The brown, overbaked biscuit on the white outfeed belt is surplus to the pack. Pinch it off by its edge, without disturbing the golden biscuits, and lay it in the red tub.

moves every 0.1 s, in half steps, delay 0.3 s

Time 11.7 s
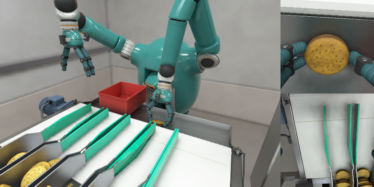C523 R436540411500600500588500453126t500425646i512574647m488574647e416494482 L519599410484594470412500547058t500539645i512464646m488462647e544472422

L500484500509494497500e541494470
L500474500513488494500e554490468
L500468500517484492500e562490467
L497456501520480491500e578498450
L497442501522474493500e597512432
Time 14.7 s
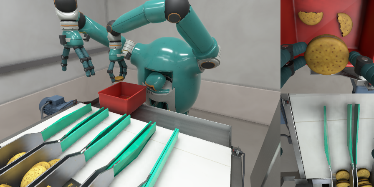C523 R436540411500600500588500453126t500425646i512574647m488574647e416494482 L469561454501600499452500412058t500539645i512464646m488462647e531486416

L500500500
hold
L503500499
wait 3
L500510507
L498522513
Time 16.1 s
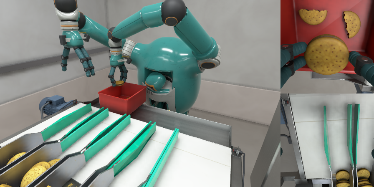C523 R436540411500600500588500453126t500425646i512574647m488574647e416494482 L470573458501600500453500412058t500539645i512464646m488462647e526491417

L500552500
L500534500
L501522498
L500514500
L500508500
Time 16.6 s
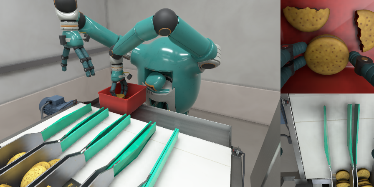C523 R436540411500600500588500453126t500425646i512574647m488574647e416494482 L469590458501600500453500412058t500539645i512464646m488462647e521498417

hold
hold
hold
Lt500496500i500504500m500504500
Lt500501500i500501500m500501500
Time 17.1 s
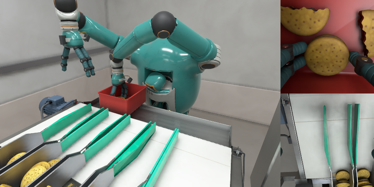C523 R436540411500600500588500453126t500425646i512574647m488574647e416494482 L469594458500600500453500412058t500539645i512464646m488462646e520500417

Lt500501500i500498500m500498500
Lt500502500i500497500m500497500
Lt500503500i500496500m500496500
Lt500504500i500496500m500496500
Lt500503500i500496500m500498500
Lt500501500m500499500
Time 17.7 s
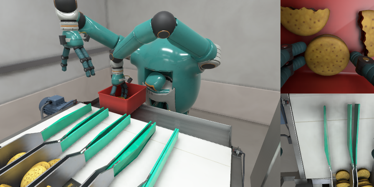C523 R436540411500600500588500453126t500425646i512574647m488574647e416494482 L469594458500600500453500412063t500541646i512462647m488460647e520500417

L500494500
L500482500
L500458500
L500430500
L500406500t500508500i500491500m500491500
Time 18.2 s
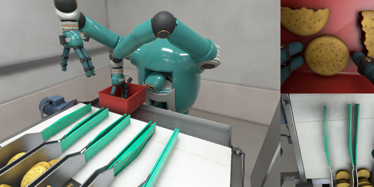C523 R436540411500600500588500453126t500425646i512574647m488574647e416494482 L469593458501600500453500412069t500544646i512458647m488458647e521499417

L500394500t500515500i500484500m500484500
L498394499m500486500
L500400500
L499420502
L499446502e507494500
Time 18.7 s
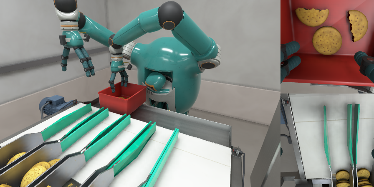C523 R436540411500600500588500453126t500425646i512574647m488574647e416494482 L470573458500600500453500412084t500551646i512450647m488450647e527491417

L500472500e500506493
Le499506494
L498498499
hold
hold
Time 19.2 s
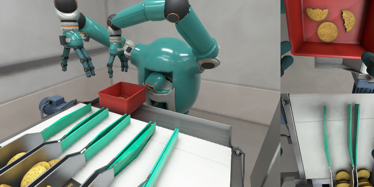C523 R436540411500600500588500453126t500425646i512574647m488574647e416495482 L470554458500600500453500412099t500559646i512442647m488442647e531486417

hold
hold
hold
hold
hold
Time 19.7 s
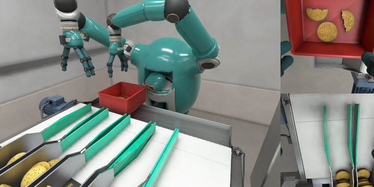C523 R436540411500600500588500453126t500425646i512574647m488574647e416495482 L469555458500600500453500412099t500559646i512442647m488442647e531486417

hold
hold
hold
hold
hold
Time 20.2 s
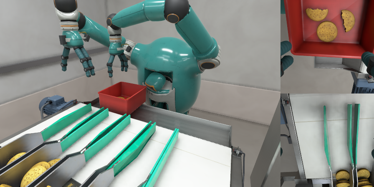C523 R436540411500600500588500453126t500425646i512574647m488574647e416495482 L469555458501600500453500412099t500559646i512442647m488442647e531486417

done
